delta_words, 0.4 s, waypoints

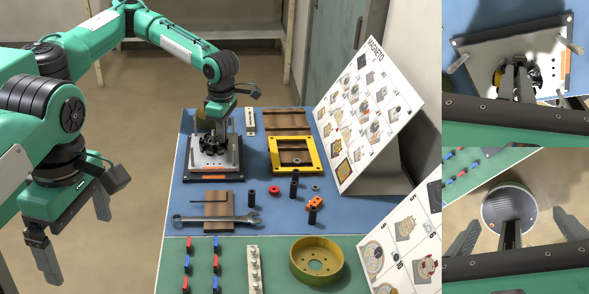R -202 446 427, 0 100 0, -32 0 -95, 110. L -11 666 1022, 0 100 0, -37 0 -93, 7. Base. Camera 731, -1 57 82, 100 2 0

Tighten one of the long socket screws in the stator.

R right 0 tipaway 0 L down 1 cw 5 open 15 B500500500
